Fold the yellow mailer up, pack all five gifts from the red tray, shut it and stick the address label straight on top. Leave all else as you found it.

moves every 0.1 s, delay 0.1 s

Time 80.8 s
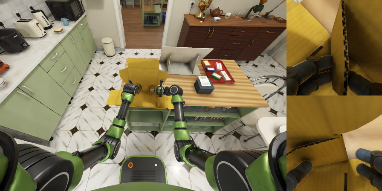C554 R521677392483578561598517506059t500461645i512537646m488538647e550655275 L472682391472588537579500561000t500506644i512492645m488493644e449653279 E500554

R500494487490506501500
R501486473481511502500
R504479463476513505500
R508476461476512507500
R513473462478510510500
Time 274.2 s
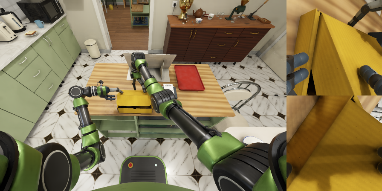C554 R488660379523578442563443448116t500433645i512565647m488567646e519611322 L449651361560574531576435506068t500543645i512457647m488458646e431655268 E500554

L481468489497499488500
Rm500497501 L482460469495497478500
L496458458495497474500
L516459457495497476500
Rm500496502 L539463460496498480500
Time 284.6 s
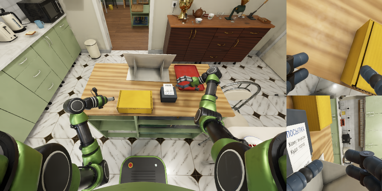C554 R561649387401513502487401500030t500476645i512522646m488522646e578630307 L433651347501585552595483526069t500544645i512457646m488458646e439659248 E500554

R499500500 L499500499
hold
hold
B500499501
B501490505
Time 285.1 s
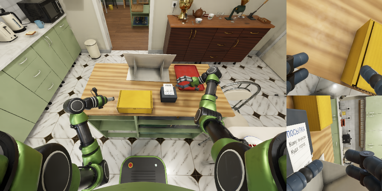C554 R561650387401514502486401500030t500476645i512522646m488522646e578630307 L433651347501585552595483526069t500544645i512457646m488458646e439659248 E500554

B502476512
R503500499 B504462519
B505453523
B505450524
B504454523
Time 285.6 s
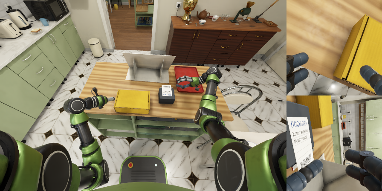C554 R562649387401514502486401500030t500476645i512522646m488522646e579630308 L434651347501585552595483526069t500544645i512457646m488458646e440659248 E500554

B503463519
B502477512
hold
hold
hold
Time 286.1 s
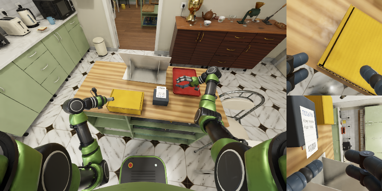C554 R559650387401513502487401500030t500476645i512522646m488522646e575630307 L431651347501585552595483526069t500544645i512457646m488458646e436659248 E500554

hold
hold
hold
hold
hold
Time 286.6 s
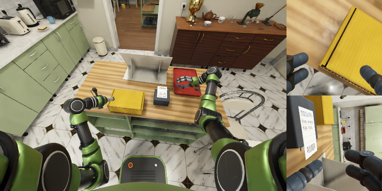C554 R561649387401514502486401500030t500476645i512522646m488522646e578630307 L433651347501585552595483526069t500544645i512457646m488458646e439659248 E500554

hold
R488517509500498501500
R479535519500496501500
R473546523500496502500
R471545520500497502500
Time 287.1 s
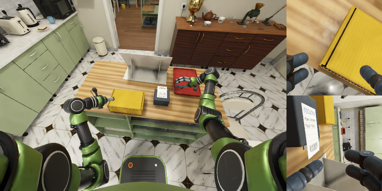C554 R560652389401513501487401500030t500476645i512522646m488522646e578628310 L433651347501585552595483526069t500544645i512457646m488458646e439659248 E500554

R469535510
R467523502
R467513496
R468506494
R471502495500501500500
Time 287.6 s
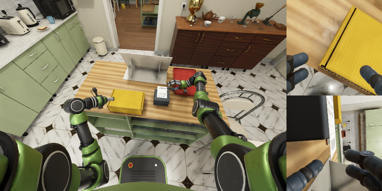C554 R547667394401510497490401500030t500476645i512522646m488522646e573623316 L433651347501585552595483526069t500544645i512457646m488458646e439659248 E500554

R473500495
R478500496
R481499496
R488499497
hold
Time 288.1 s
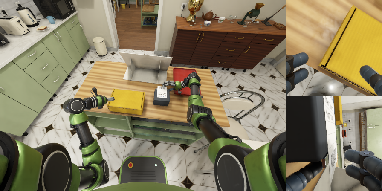C554 R536668393401511498489401500030t500476645i512522646m488522646e568630311 L433651347501585552595483526069t500544645i512457646m488458646e439659248 E500554

hold
hold
hold
Rt500505500i500495500m500496500
hold
Rm500496500
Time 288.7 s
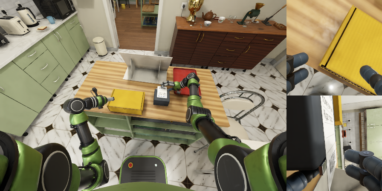C554 R534668393401511498489401500029t500477645i512522647m488522646e567631311 L433651347501585552595483526069t500544645i512457646m488458646e439659248 E500554

Rt500505500i500495500m500496500
Rt500505500i500495500m500496500
Ri500495500m500496500
Rt500505500i500495500m500496500
Rt500505500i500495500m500496500
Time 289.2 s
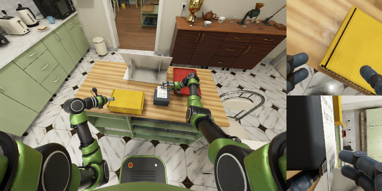C554 R534668393401511498489401500013t500485645i512514647m488515646e567631311 L433651347501585552595483526069t500544645i512457646m488458646e439659248 E500554

Ri500495500m500496500
Rt500505500i500495500m500496500
Rt500505500i500495500m500496500
Rt500505500i500495500m500496500
Rt500504500m500496500
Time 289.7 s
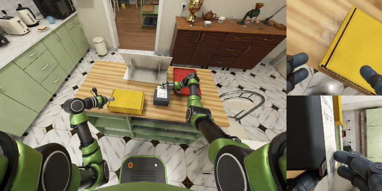C554 R534668393401511498489401500000t500492645i512508647m488510646e567631311 L433651347501585552595483526069t500544645i512457646m488458646e439659248 E500554

Ri500499499m500495500
Rt500503498i500496498m500498499
Rt500509495i500491496m500494497
Rt500515492i500487494m500490495
Rt500516492i500486494m500489495
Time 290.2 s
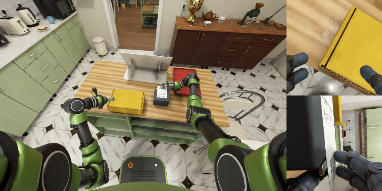C554 R534668393401511498489401500000t500493646i512507647m488508647e567631311 L433651347501585552595483526069t500544645i512457646m488458646e439659248 E500554

R500497499
R500492499
R500486499m500489495
R500480499
R500473499
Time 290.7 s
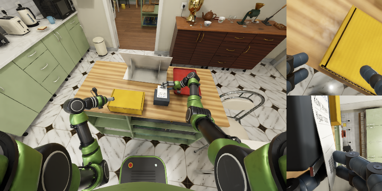C554 R534666393401511498489401500000t500494645i512505647m488508646e567631311 L433651347501585552595483526069t500544645i512457646m488458646e439659248 E500554

R500467499
R499461499
R499455499
R499460499
R500473499
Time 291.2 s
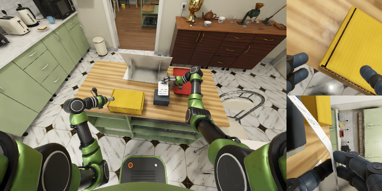C554 R534653393401511498489401500000t500494645i512505647m488508646e566632310 L433651347501585552595483526069t500544645i512457646m488458646e439659248 E500554

hold
R500495499
hold
hold
R483498493501500500500 L502498500501503502500t500496500i500504500m500504500
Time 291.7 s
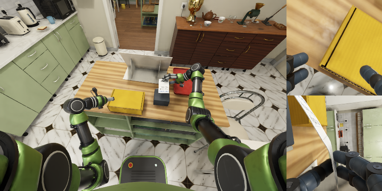C554 R534647393401511498489401500000t500494645i512505647m488508646e567631310 L433651347501585552595483526069t500544645i512457646m488458646e439659248 E500554

R466497487502500499500 L504496502501505504500t500488500i500512500m500512500
R452496482503500499500 L505495503502507506500t500488500i500512500
R448495481503500499500 L505495504502508506500t500488500i500512500m500512500
R447495481503500499500 L505495504502509507500t500496500i500503500m500503500
R447495481503500499500 L505495504502509507500t500491498i500507499m500507499
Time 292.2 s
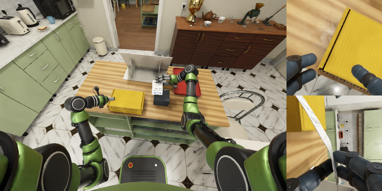C554 R520646388401512498488401497000t500494645i512505647m488508646e561637305 L434650348500584554598488518044t500531645i512470647m488470646e438659250 E500554

R447495481504500499500 L506494504502509507500t500497500i500503500m500503500
R447495480 L506494504502509507500t500496500i500505500m500504500
R447495480503500500500 L506495504502509507500i500501500m500501500
R447496480503500500500 L506495504502509507500t500486496i500511498m500511498
R447495481504500499500 L505495504502508506500t500499500i500502500m500502500
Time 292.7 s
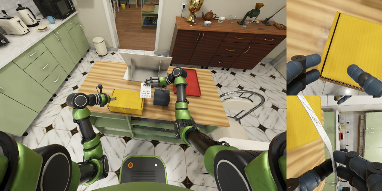C554 R498644381401514499486401493000t500494645i512505647m488508646e551643298 L437648350499583556600498505034t500526645i512474646m488474646e437658254 E500554

R447495481 L506494504502508506500t500491498i500508499m500507499
R447495480503500499500 L506494504502509507500t500506502i500497501m500497501
R447496480503500499500 L506494504502509507500
R448495480504500499500 L506495504502509507500
R451496482 L506495504501508506500
